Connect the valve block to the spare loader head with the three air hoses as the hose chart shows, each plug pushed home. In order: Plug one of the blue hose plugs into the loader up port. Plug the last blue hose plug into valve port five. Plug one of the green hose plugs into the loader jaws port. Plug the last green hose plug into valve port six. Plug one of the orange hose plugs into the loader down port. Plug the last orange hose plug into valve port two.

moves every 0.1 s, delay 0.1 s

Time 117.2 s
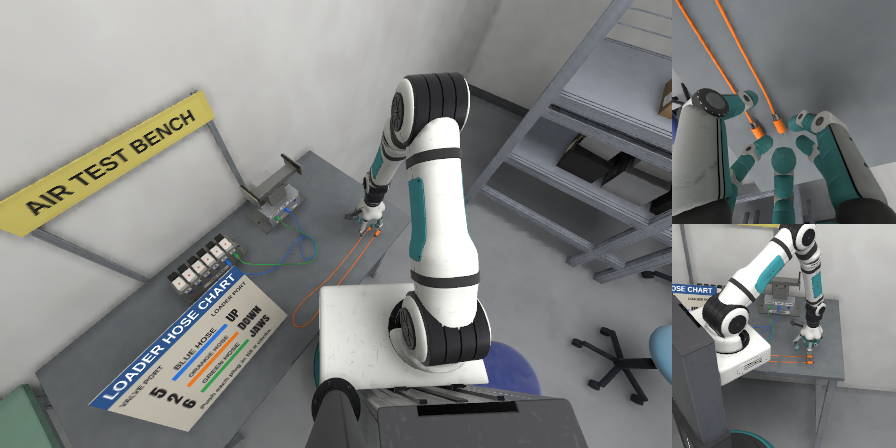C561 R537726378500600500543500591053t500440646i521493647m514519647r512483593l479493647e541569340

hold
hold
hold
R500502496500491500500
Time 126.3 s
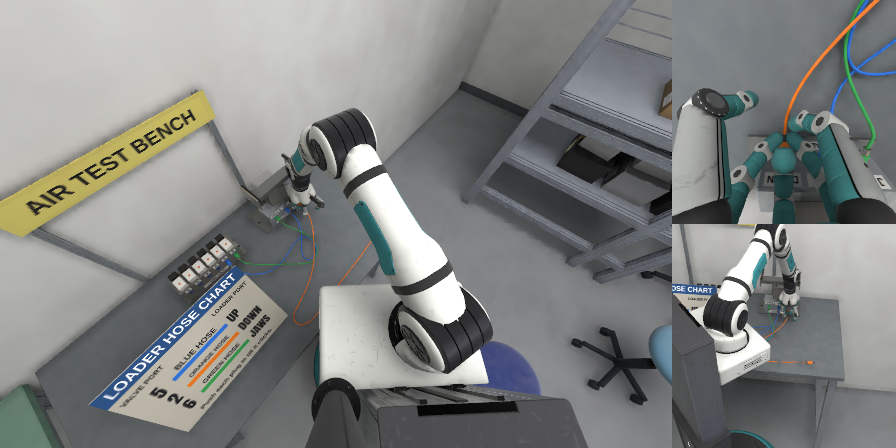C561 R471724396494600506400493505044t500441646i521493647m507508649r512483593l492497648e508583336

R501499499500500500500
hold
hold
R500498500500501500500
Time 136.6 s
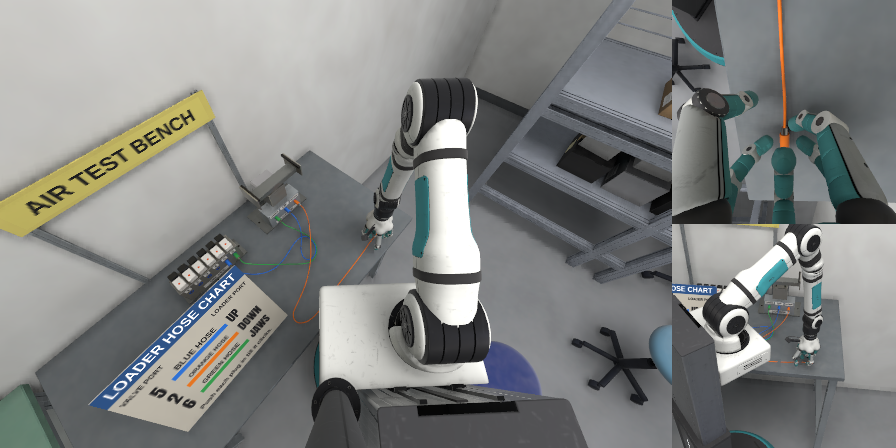C561 R545733367500600500505500600053t500441646i521493647m514520646r512483593l479493647e546572342

R501507499
R501503499
R501501499
Ri500501500
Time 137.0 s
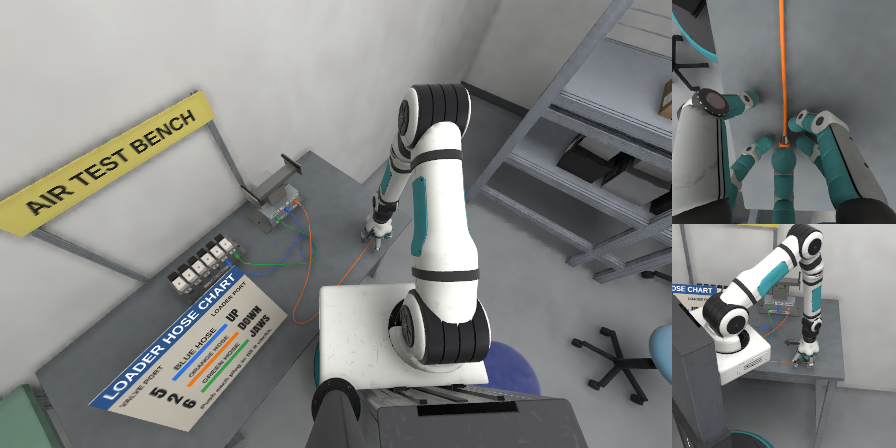C561 R545737367500600500504500600053t500441646i521493646m514520646r512483593l479493646e546575344

Rm501501501
Ri500501501l499499501
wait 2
R501500499
R501499499
Ri501500500
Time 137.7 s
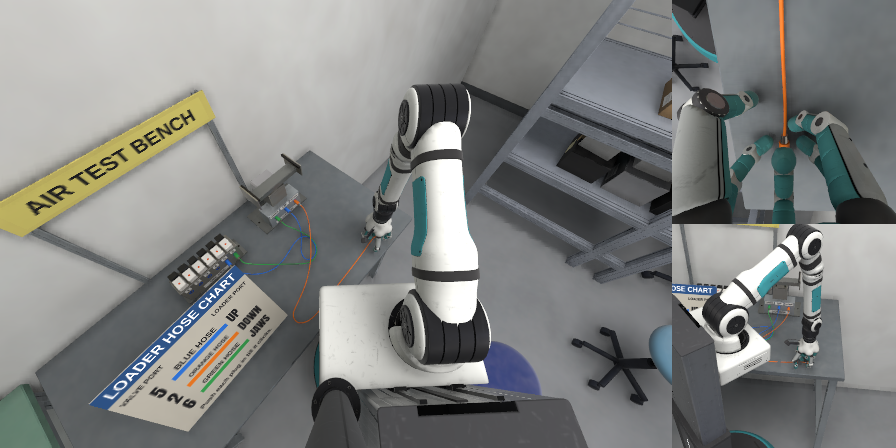C561 R545737367500600500504500600054t500441646i521493647m514520647r512483593l479493647e546575344

Ri501500499m500500499l500500499
hold
hold
hold
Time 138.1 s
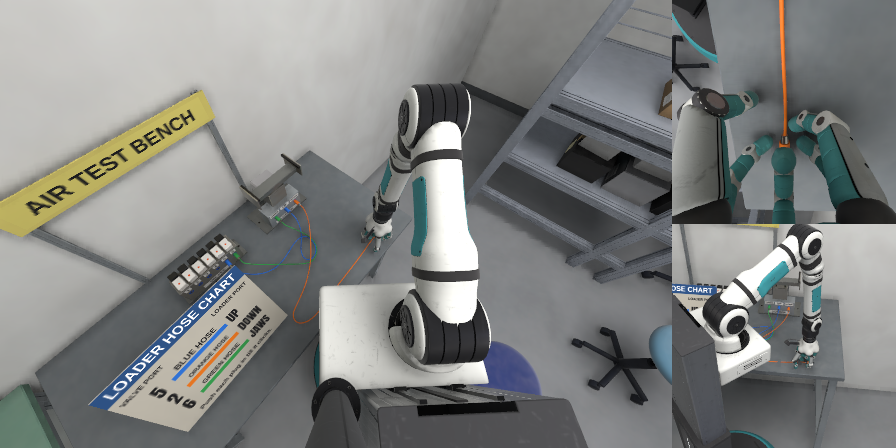C561 R545737367500600500505500600054t500441646i522493646m514520646r512483593l479493646e546575344

Rm496495500l506502500
hold
Ri500500501m496495500l506502500
Rm496495500l506502500
Rm496495500l506502500
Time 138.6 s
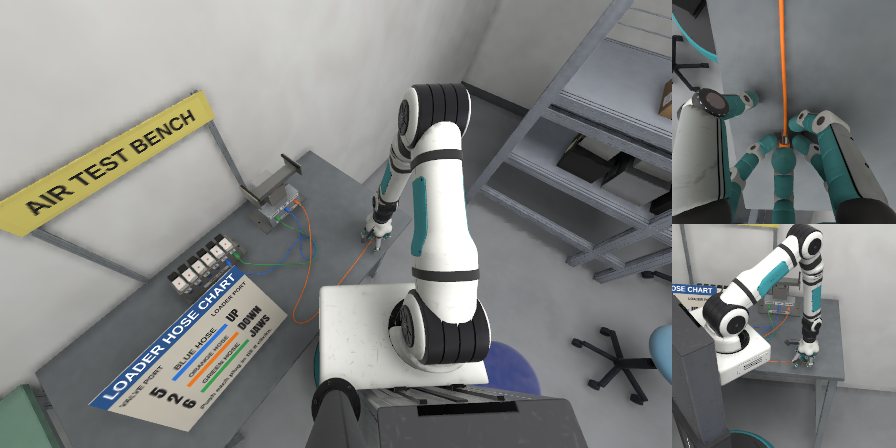C561 R545737367500600500505500600049t500441646i522493647m511515646r512483593l485495646e546575344

Ri499500500m496494500l506502500
Rm496494499l507502498
Ri498500499m496494499l507503498
Ri499500500m496495499l507503498
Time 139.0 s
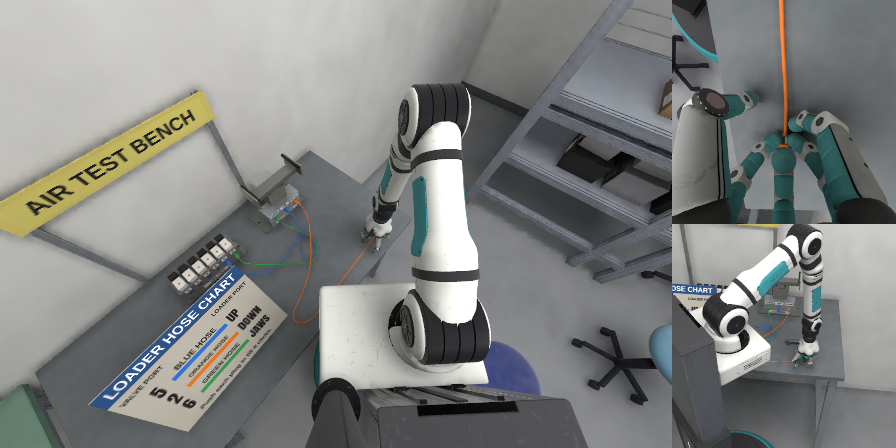C561 R545736367500600500505500600045t500441646i521493647m507509647r512483593l490496647e546575344

Rl507504498
R501500499i501500500m495495498l509506495
Rm494494498l512507493
Rm492493496l511508493
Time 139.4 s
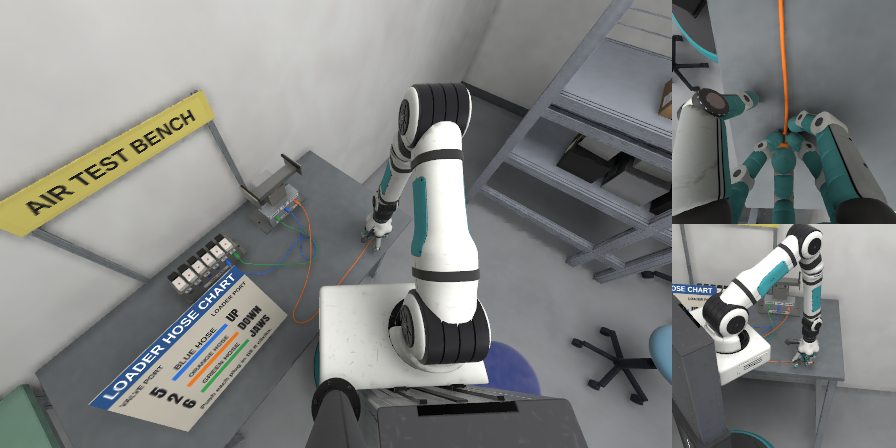C561 R545736367500600500505500600045t500441646i521493647m507509649r512483593l492496648e546574344

hold
hold
R501500499
R501499499
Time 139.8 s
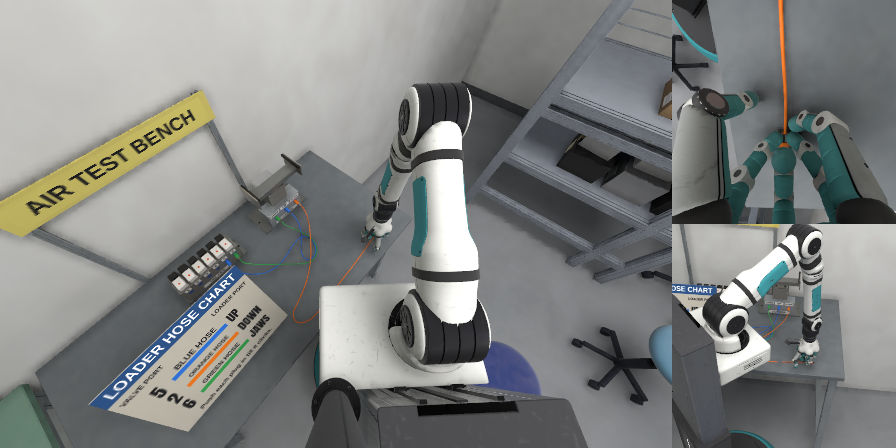C561 R545736367500600500504500600044t500441646i521493647m507508649r512483593l492497648e546574344

R501497499
R501494499
R501491498
R501488498
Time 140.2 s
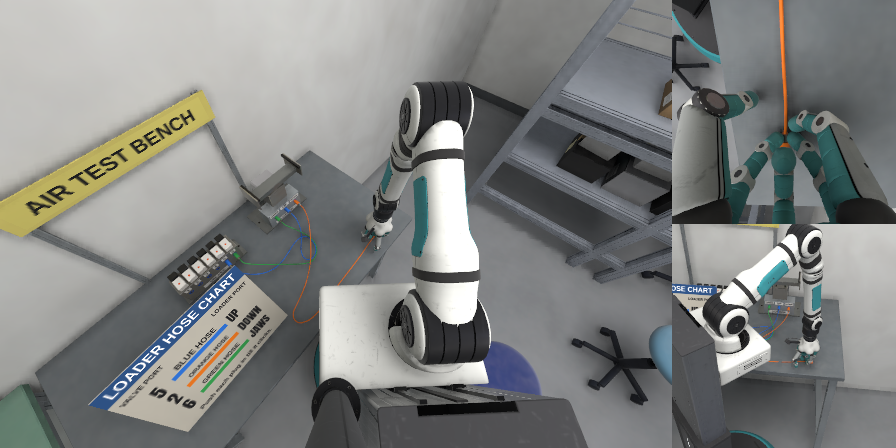C561 R545734367500600500505500600045t500441646i521493647m508509650r512483593l492497648e546573343

R501486499
R501486500
R500488499
R500491499
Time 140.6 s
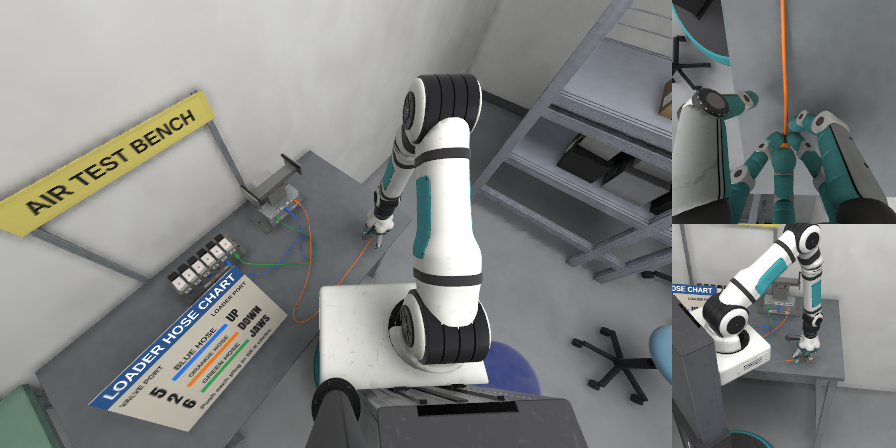C561 R545729367500600500505500600045t500441646i521493647m508509650r512483593l492497648e546569340

hold
R501498500
hold
R501499499
hold
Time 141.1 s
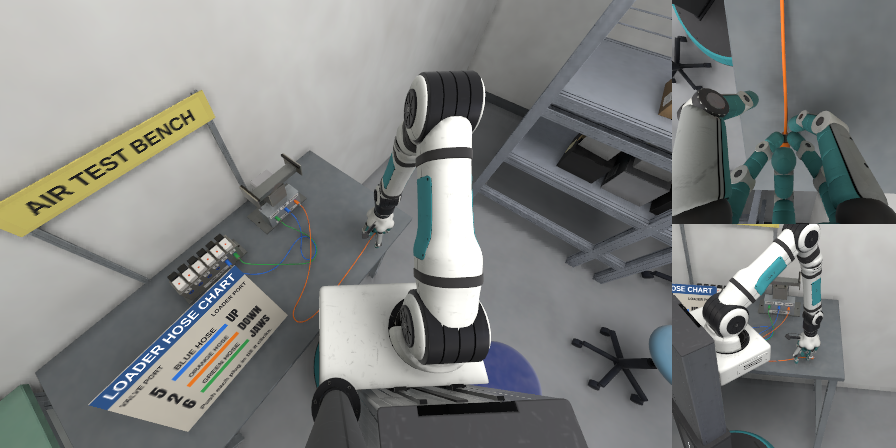C561 R545728367500600500505500600045t500441646i521493647m508509650r512483593l492497648e546567339

hold
R490498497500498500500
R477498494500496500500
R462497490500494499500
R452496488500493499500
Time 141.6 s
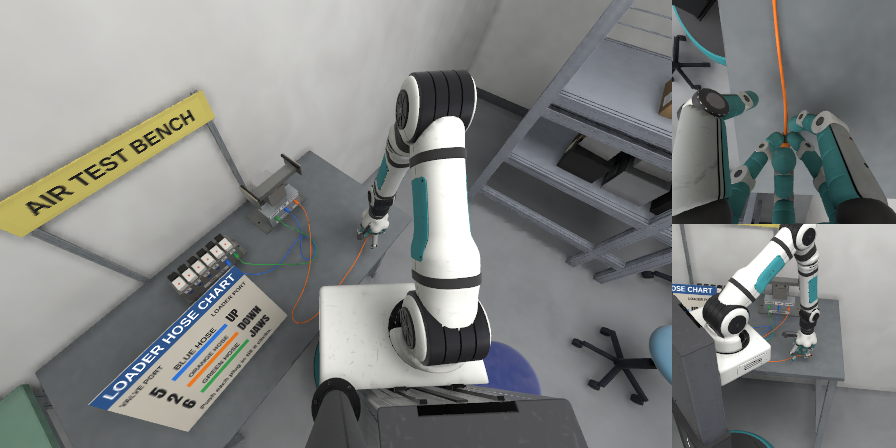C561 R538727366500600500501500600045t500441646i521493647m507509650r512483593l492498648e543566339

R447495486500492500500
R446496486499492500500
R446496486499491500500
R446496487500491500500
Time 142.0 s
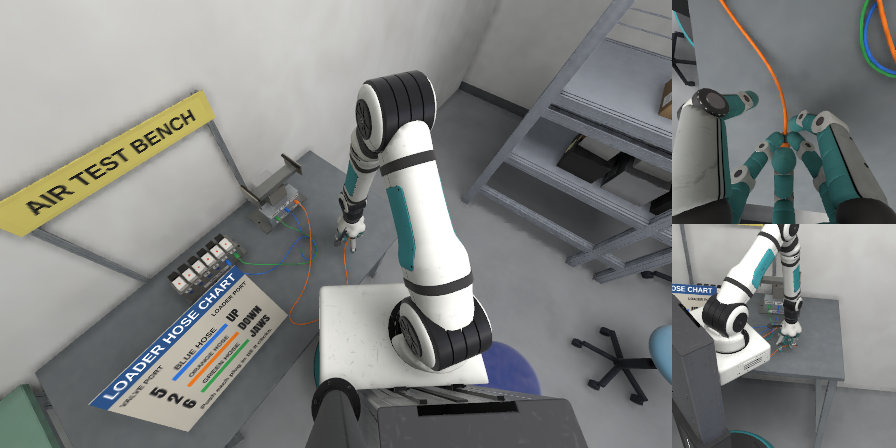C561 R516726361502600499489501599045t500441646i521493647m508509650r512483593l492498648e527565335

R446496486500492500500
R446496486499492500500
R447496486499491500500
R447495487500491500500
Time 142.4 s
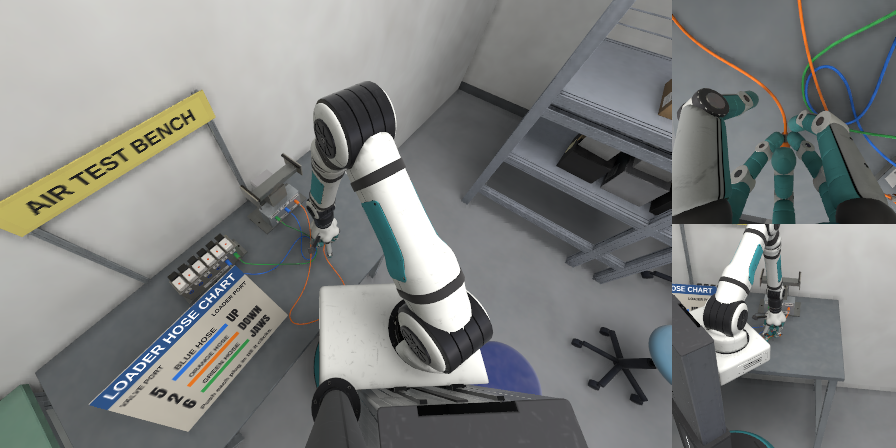C561 R490724355504600499475502597045t500441646i521493647m508509650r512483593l492498648e508566326

R446496486500492500500
R446496486499492500500
R446496486499492500500
R446495486499491500500
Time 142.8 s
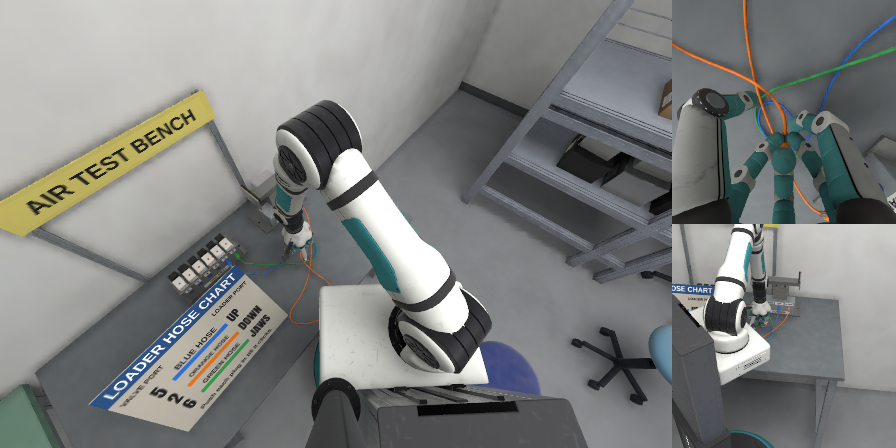C561 R469723350505600499465503593045t500441646i521493647m508509650r512483593l492498648e499568320

R447496485499491500500
R447495485500491500500
R447495484500491501500
R448494482499489501500
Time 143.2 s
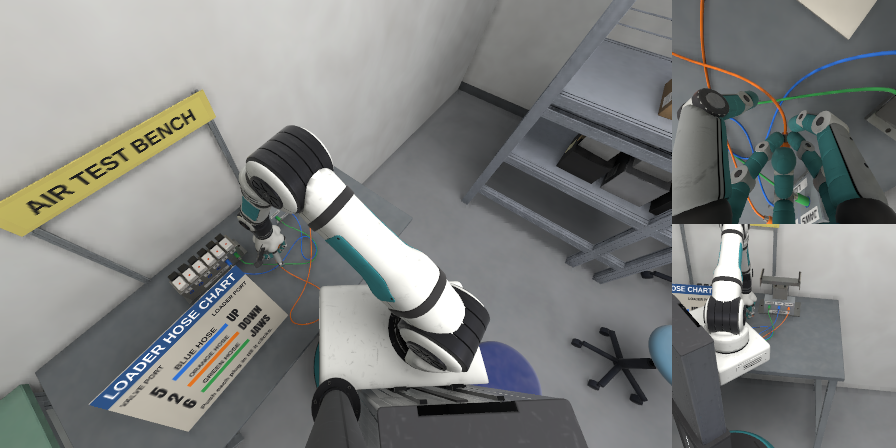C561 R446721344506600499452503588045t500441646i521493647m508509650r512483593l492498648e489572313

R450493478499486501500
R451491475500483501500
R453493471501480502500
R455496468500478503500
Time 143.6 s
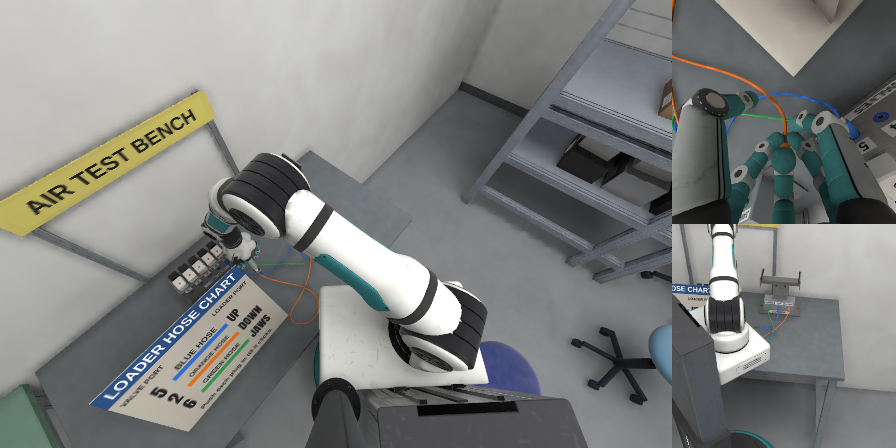C561 R424719335505600500434504575045t500441646i521493647m508509650r512483593l492498648e481578305

R458501464500475503500
R459505463501472503500
R463509461501470503500
R466511460501470503500
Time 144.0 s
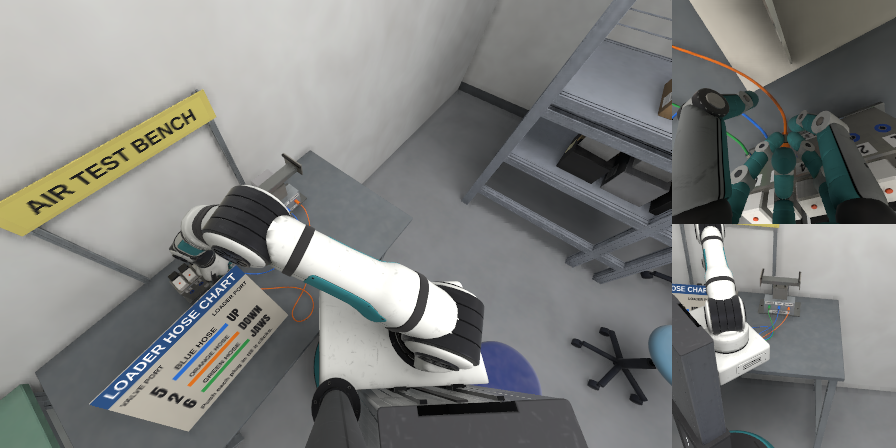C561 R405720320502600502411500545045t500441646i521493647m508509650r512483593l492498648e473584296

R473510462501472503500
R480507467501476503500
R487504476501482502500
R491502484501488502500
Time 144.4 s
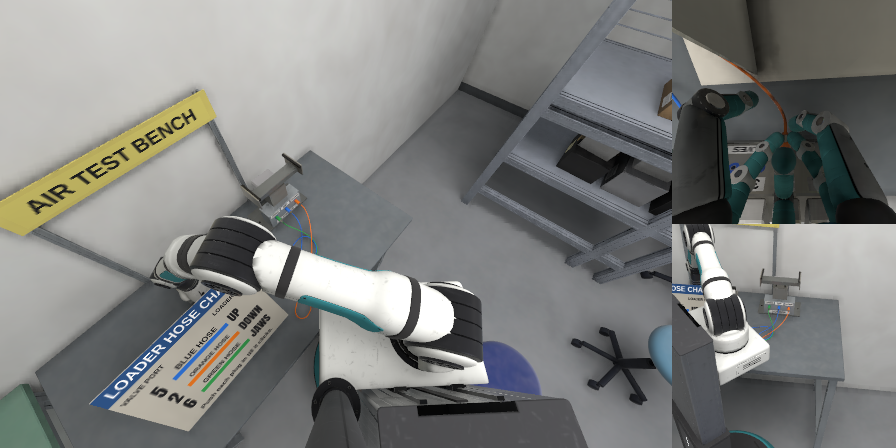C561 R394724305497600503400497508045t500441646i521493647m508509650r512483593l492498648e468590287

R496500492500494501500
hold
R501499500
hold
hold
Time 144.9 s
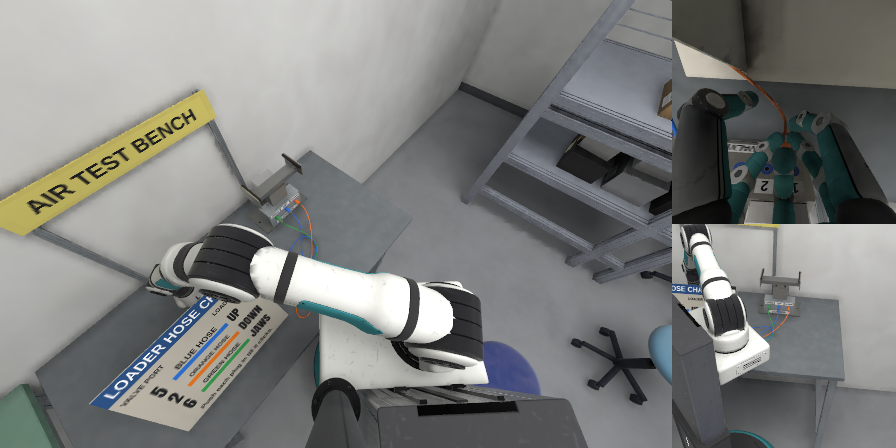C561 R392725303496600503400496500045t500441646i521493647m508509650r512483593l492498648e467591285

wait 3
R504498507500505501500
R506498514500509501500
R506497513500508500500
R504496508
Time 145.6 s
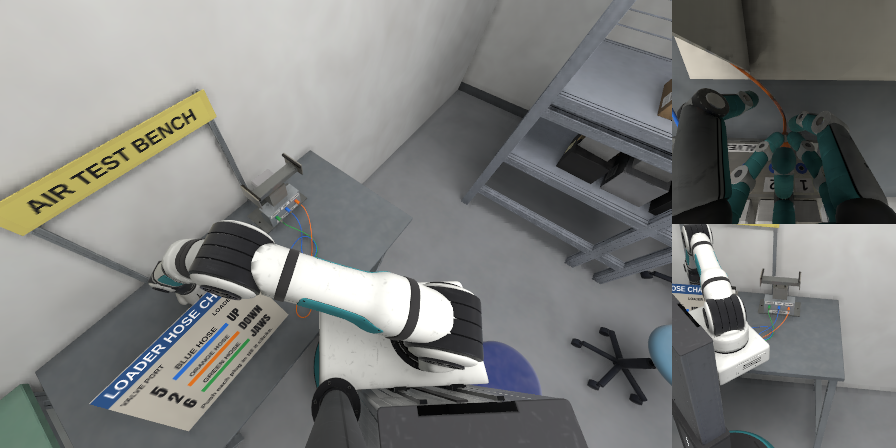C561 R393725305496600504400495506045t500441646i521493647m508509650r512483593l492498648e468591286

R502496504
hold
hold
hold
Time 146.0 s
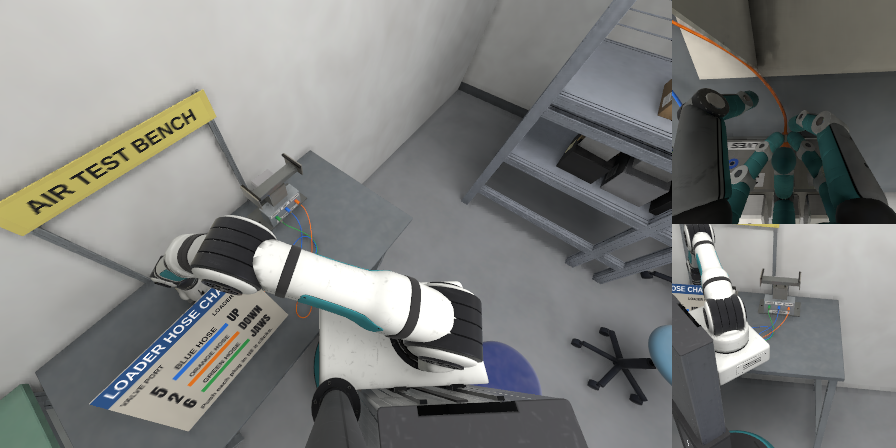C561 R394724308496600504401496510045t500441646i521493647m508509650r512483593l492498648e468590287

hold
R500499500
R499499501
R499499502
R499499502
R499499501
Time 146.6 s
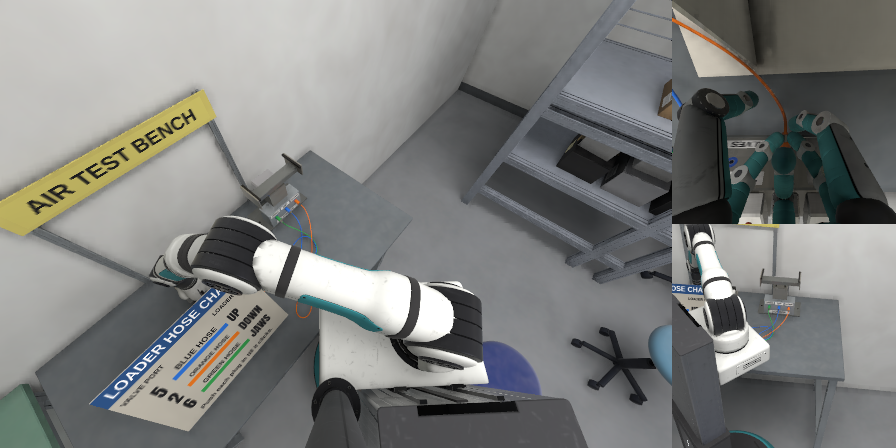C561 R393724308496600504401496509045t500441646i521493647m508509650r512483593l492498648e468591287

R499499501
R499498501
R499498501
R499498501
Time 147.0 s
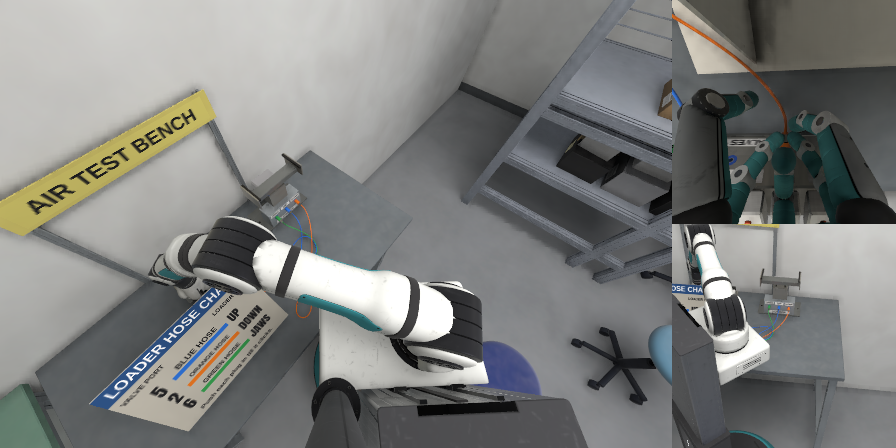C561 R392724309496600504401496509045t500441646i521493647m508509650r512483593l493497647e468592288

R499499502
R500498501501500502500
R500498500502500504500
R500497500504500505500
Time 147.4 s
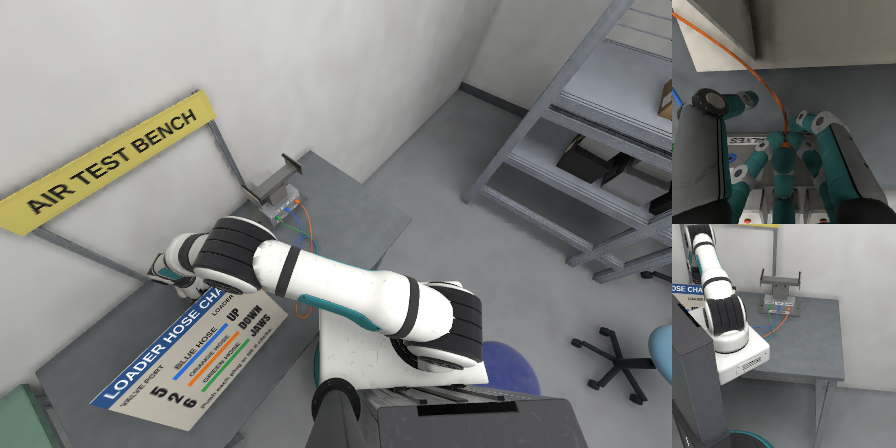C561 R392723309495600505401494509045t500441646i521493647m509508650r512483593l494497647e468591288

R501497500505500505500
R500496500505500505500
R500497500504500505500
R500497501504500505500
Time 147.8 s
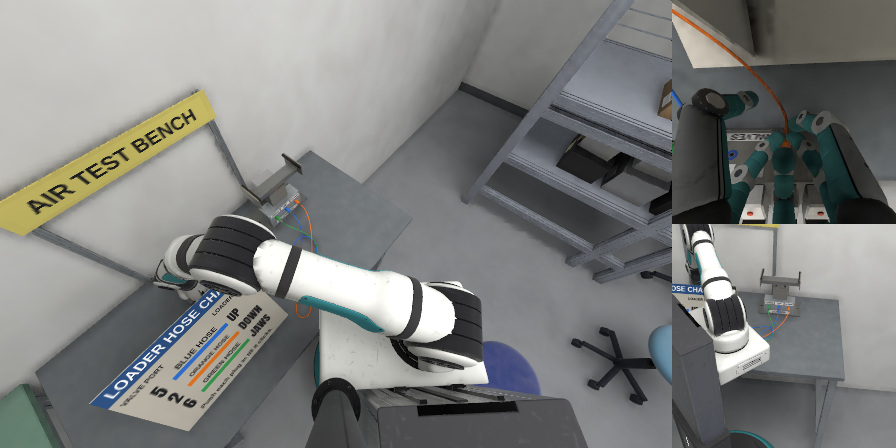C561 R392723309488599511401487509045t500441646i521493647m509508650r512483593l494496647e469587286

R500497501504501505500
R500497500
R500498500501500502500
hold
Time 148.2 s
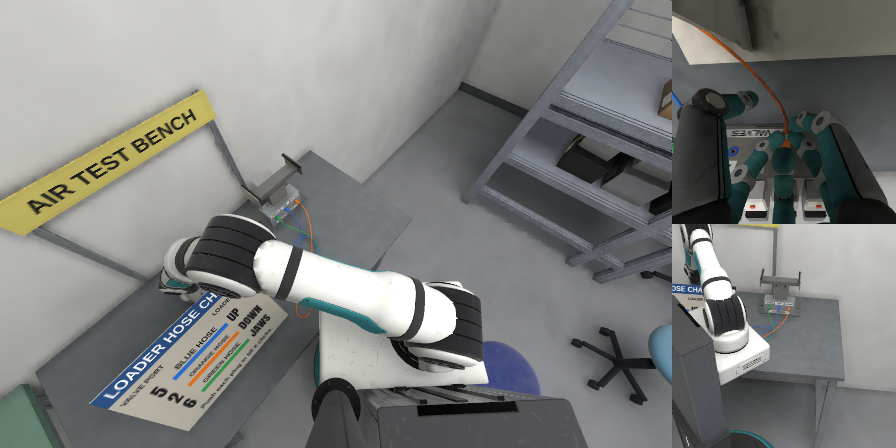C561 R392722310484598515402482509045t500441646i521493647m510507650r512483593l495496647e469585285

hold
R499498502501500501500
R498498503502500502500
R497498503502500503500
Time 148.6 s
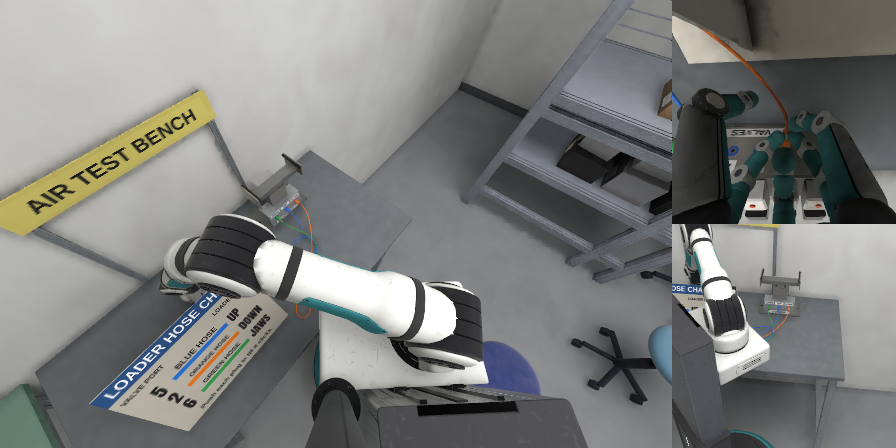C561 R392723310483597515402481508045t500441646i521493647m510507650r512483593l495496647e469585285

R497498503502500503500
R496498503503500503500
R496498504503500504500
R496497504
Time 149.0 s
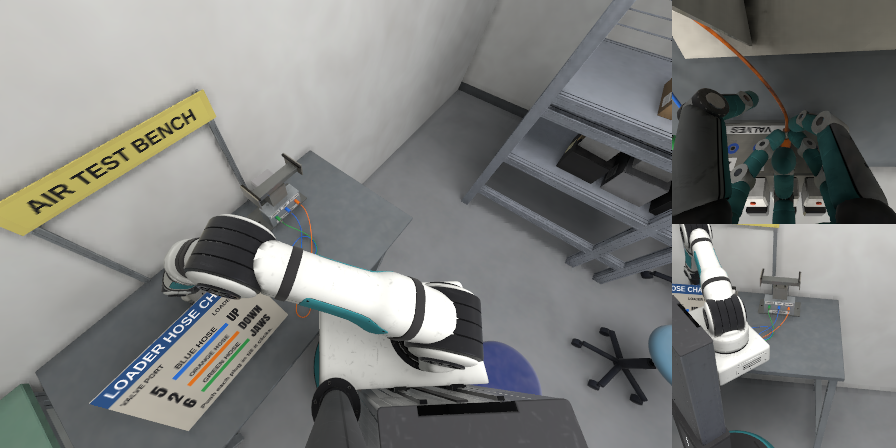C561 R391723311480596518403478507046t500441646i521493647m512505649r512483593l496494646e469585285

R495497505501500502500
R495497505501500502500l493507500
Rl490508501
R497498503m488498496
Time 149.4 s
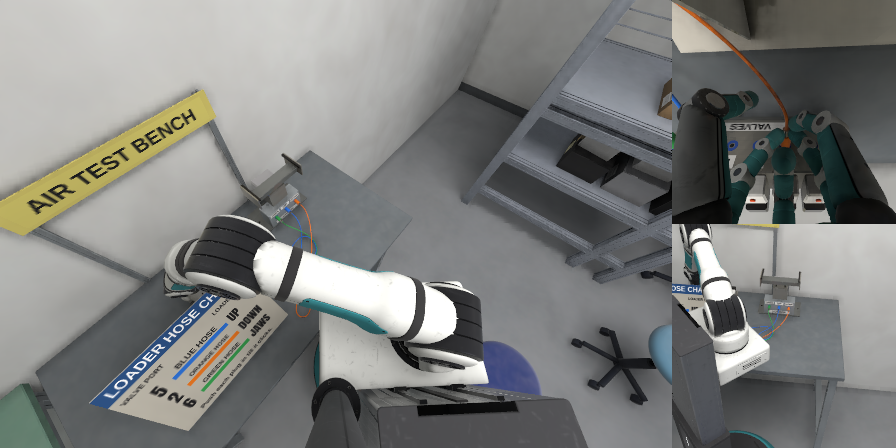C561 R390722311477595520403476507046t500441646i522493647m512504649r512483593l496493646e469585285

R497498503m491498497l495509499
Rm492498497l499511499
Rm492497497l503512498
Rl507502499
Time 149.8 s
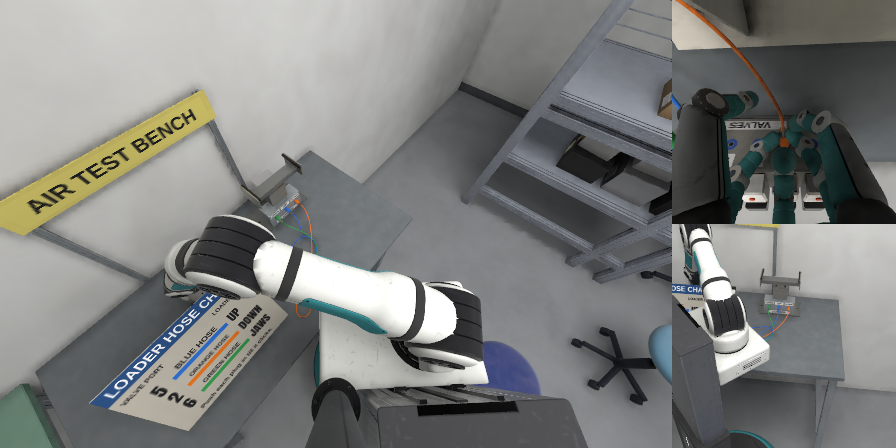C561 R389722312477595520403475507045t500441646i522493647m511501647r512483593l488498647e469585285

Rm491498497l508499499
Rl509498498
Rm491497497l512500495
R500500500m492497496l514502492
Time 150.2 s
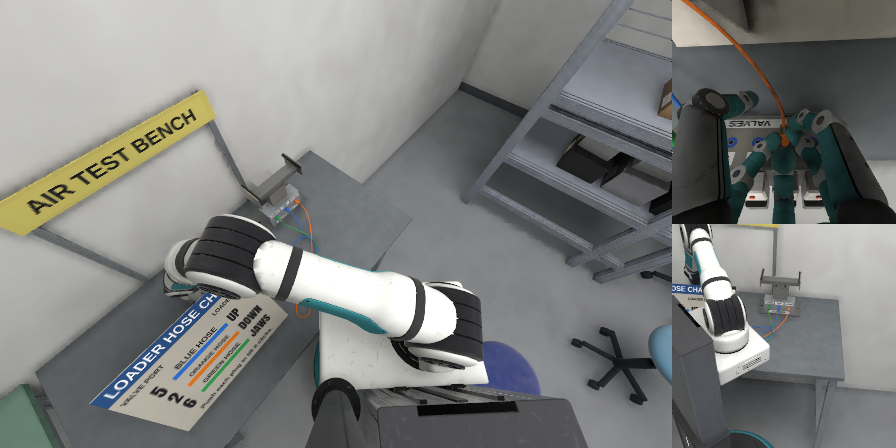C561 R389722312477595520403475507045t500441646i523492647m512500648r512483593l490496649e469585285

R500500500l512503493
R500500500
R500500500
R500500499
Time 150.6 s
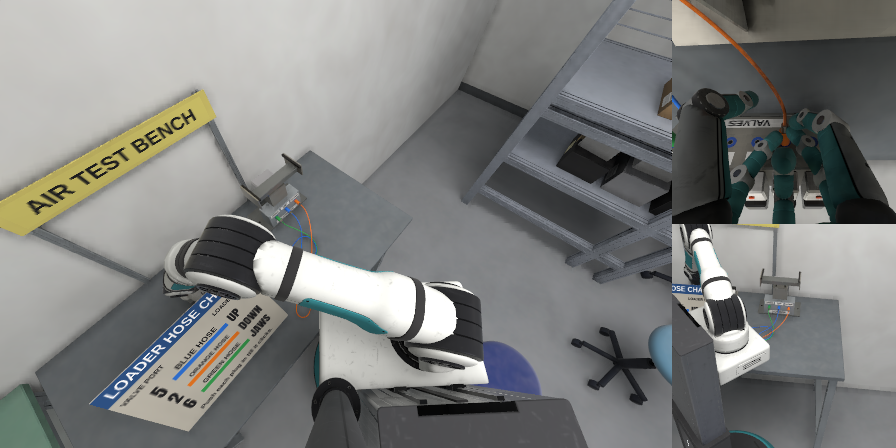C561 R389722312477595520403475507046t500441646i523492647m513500647r512483593l492495648e469585285

hold
R500500499
hold
hold
hold
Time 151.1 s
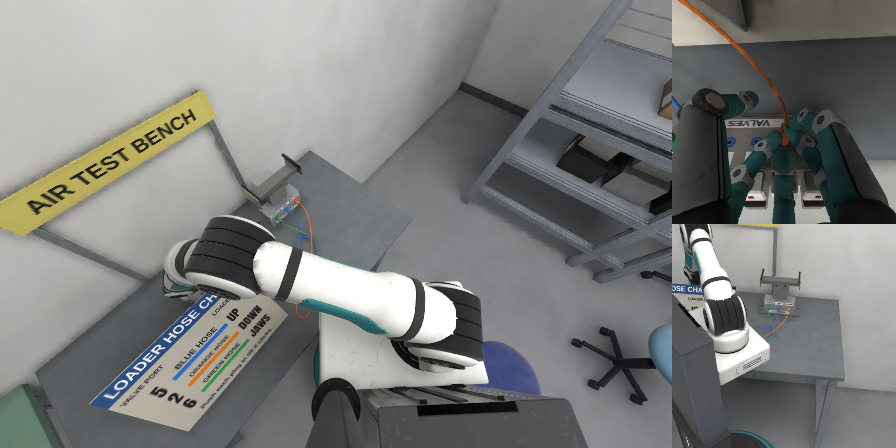C561 R389722312477595520403475507046t500441646i523492647m513500647r512483593l492495648e469585284

hold
hold
R500499500
hold
R501499500
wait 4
R501499500
R501498500
hold
hold
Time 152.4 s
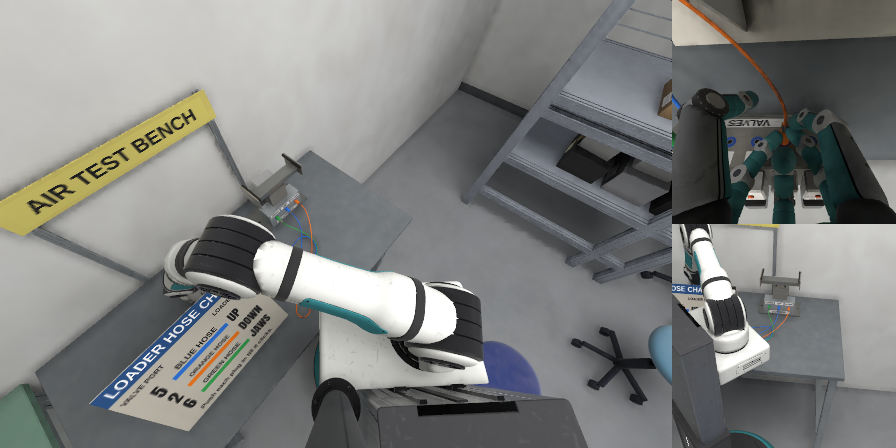C561 R389722312477595520403475507045t500441646i523492647m512500647r512483593l493495647e469585284

hold
R501499501
hold
hold
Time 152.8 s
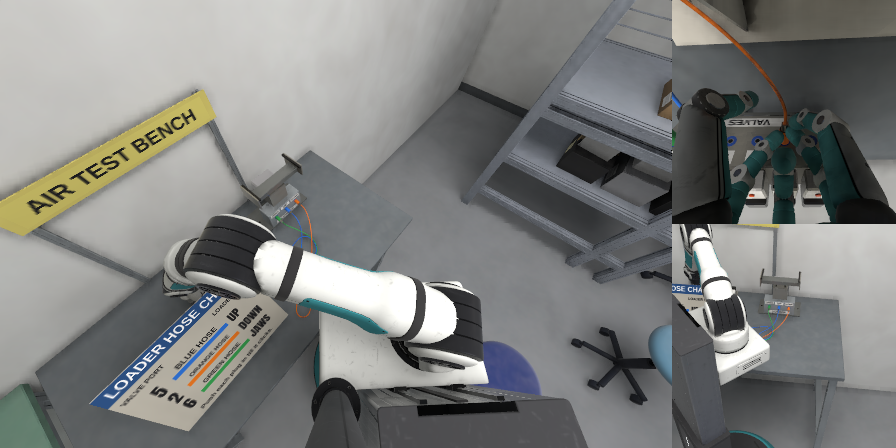C561 R389722312477595520403475507045t500441646i523492647m512500647r512483593l494495647e470585285

hold
R502500498500500499500
R504501496499500498500
R506501496497501497500
R508501495496500496500
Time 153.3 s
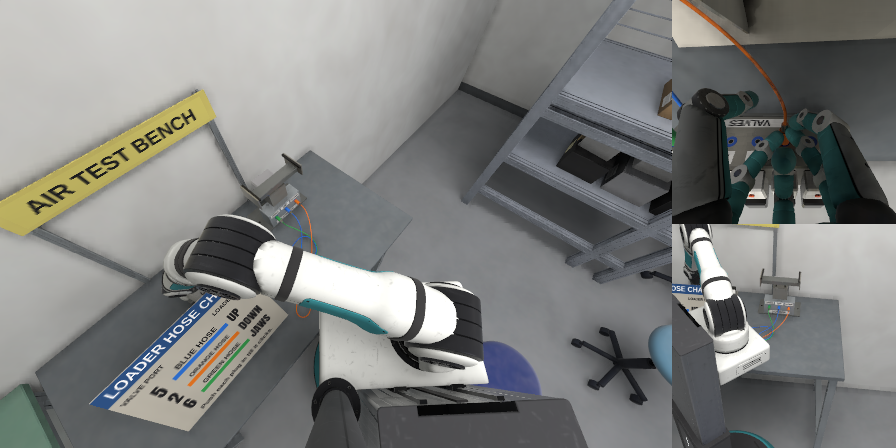C561 R390722311478596520403476507044t500441646i523492647m511501647r512483593l493496647e470585284

R508501495496500496500l499502499
R507501495498500497500l496503500
R505500497l498502499
hold
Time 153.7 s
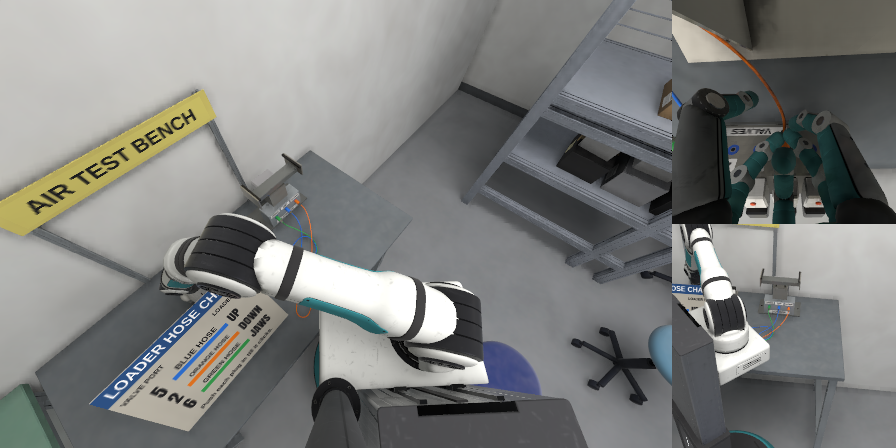C561 R392722309483597515402481508042t500441646i522493647m506499645r512483593l492499646e470585285

Rl502499499
Rm498499499
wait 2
Rm499509502l494497501
hold
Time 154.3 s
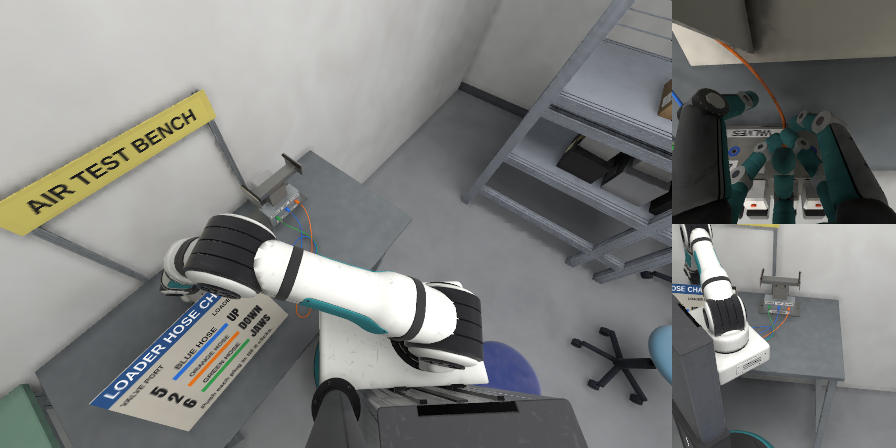C561 R393722309483597515402482508041t500441646i522493647m505498644r512483593l491498646e470584285

Rm500508501l494497500
R500499500m500508501l494498500
Rm498510501l494498500
Rm496511501l494498500
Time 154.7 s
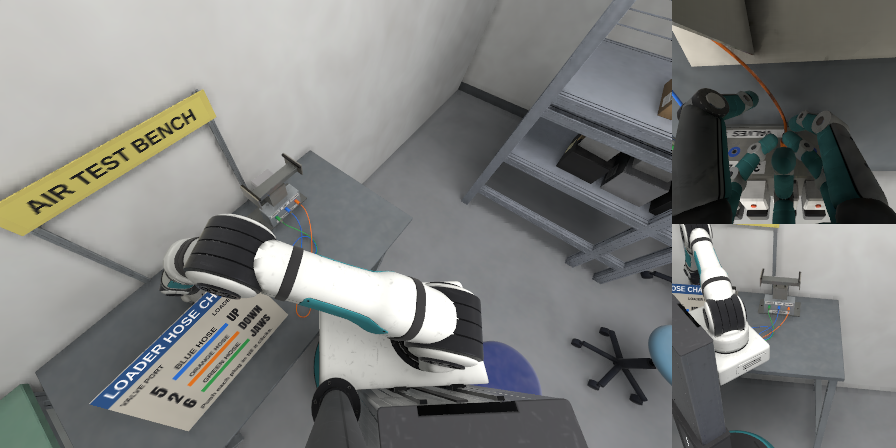C561 R393722309483597515402482508041t500441646i522493647m505503644r512483593l484495646e470585285

Rm496511500
Rm496511500
Rm496511500
Rm496511500
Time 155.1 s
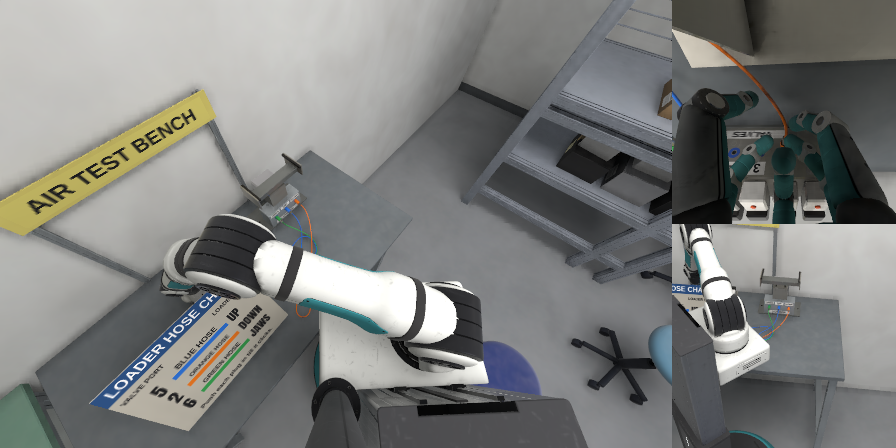C561 R393722309483597515402482508043t500441646i522493647m505507641r512483593l479493646e469585285

Rm497512501
Rm499514504
Rm508510506
Rm512505505
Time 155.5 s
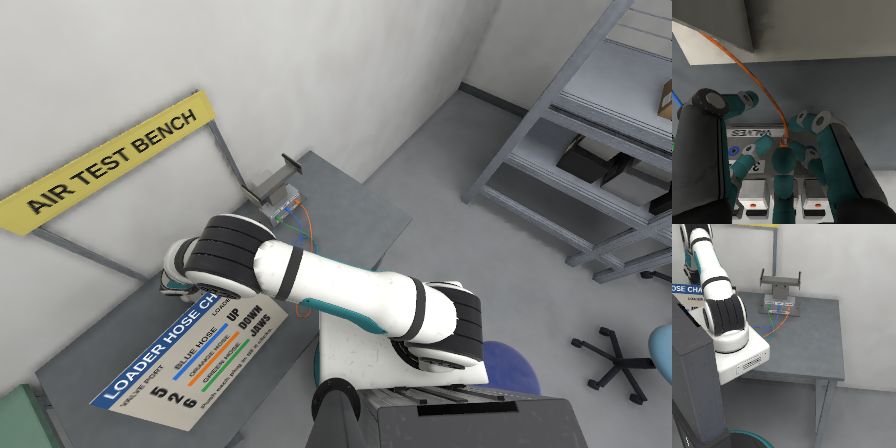C561 R392722309483597515402482508050t500441646i522493647m503519643r512483593l479493646e470585284

R502497499m510501503
R502496499m505499501
R501495500
R501495500
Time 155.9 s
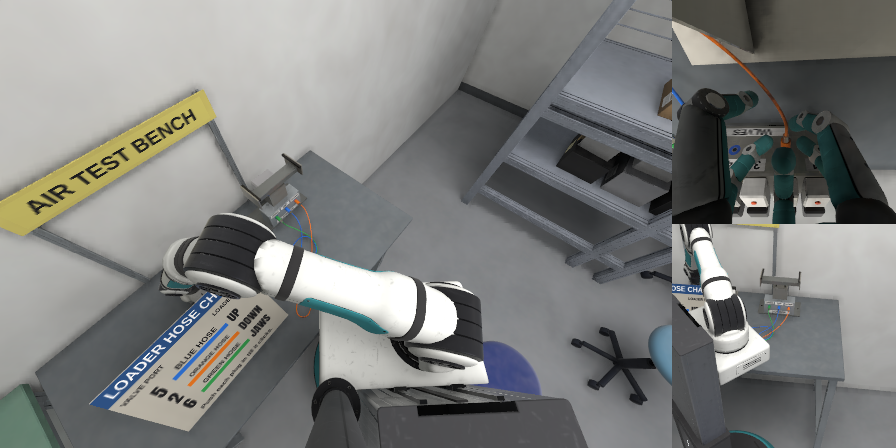C561 R393721309483597515402482508054t500441646i522493647m514520647r512483593l479493646e470584285

R501495500
hold
hold
hold
R499489501499500499500
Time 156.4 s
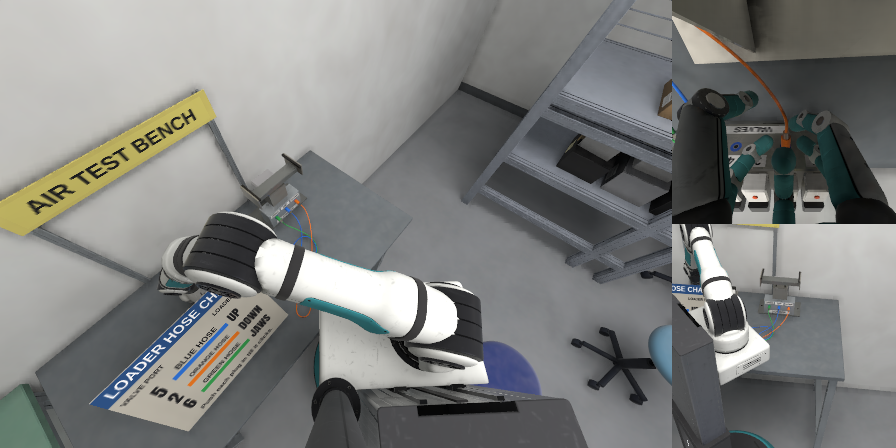C561 R393720309483597515402482508054t500441646i522493647m514520647r512483593l479493646e470583284

R496479503498500498500
R489470508495499495500
R485467512493499492500
R486463512493498492500
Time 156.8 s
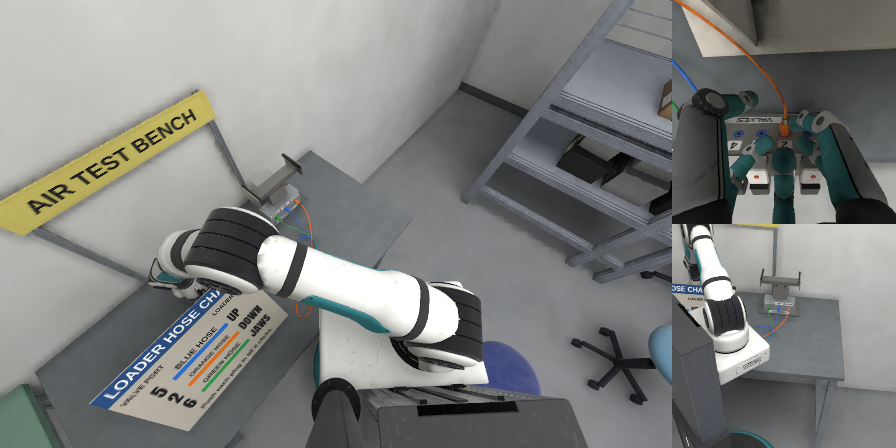C561 R389711311488599510401487508054t500441646i522493647m514520647r512483593l479493646e471582287

R492460509495497494500
R500457503497497496500
R507457499499497498500
R511458496500497500500
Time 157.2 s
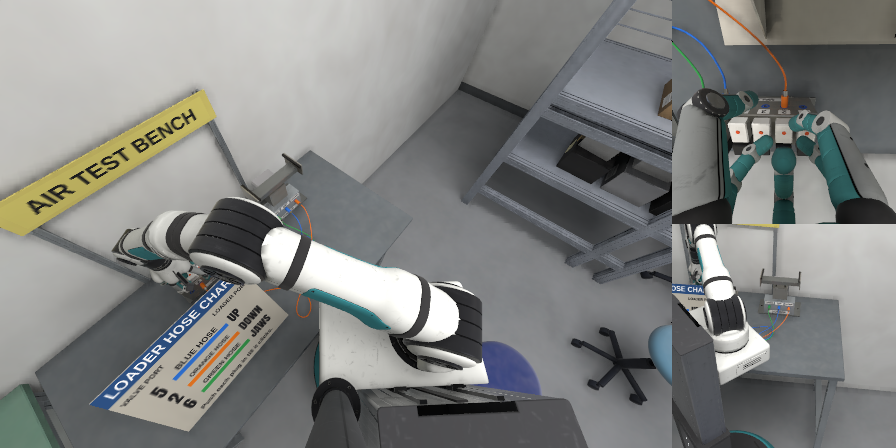C561 R387697314495600504400495505054t500441646i522493647m514520647r512483593l479493646e473579288

R513458495501497500500
R513458494501497500500
R512458493500497500500
R512461494500497500500
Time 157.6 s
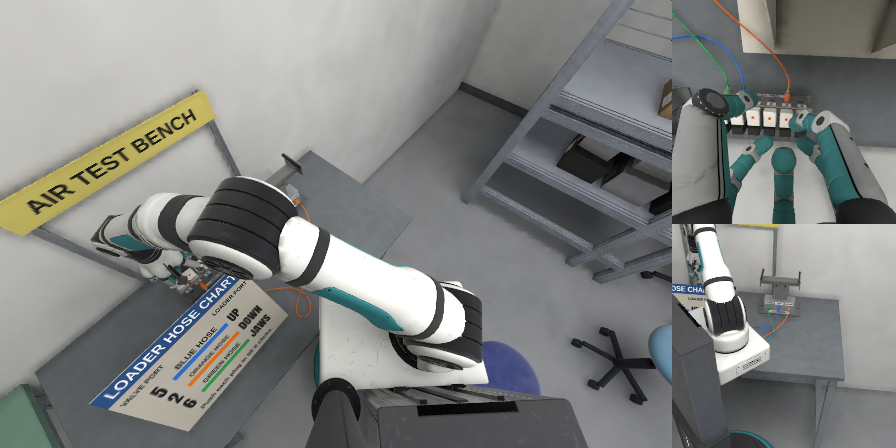C561 R392677312495600505400495500054t500441646i522493647m514520647r512483593l479493646e482563285

R511464495
R509471497500498500500
R507479497
R504489498
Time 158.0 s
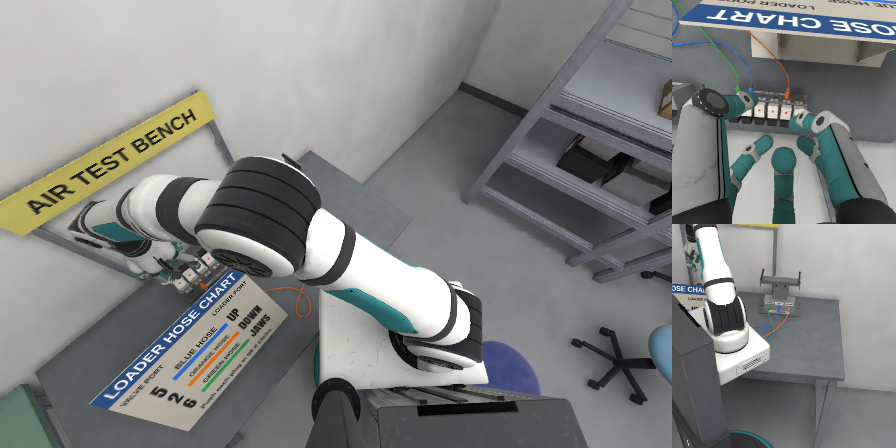C561 R395664310494600504400495497054t500441646i522493647m514520647r512483593l479493646e487556284

hold
hold
hold
hold
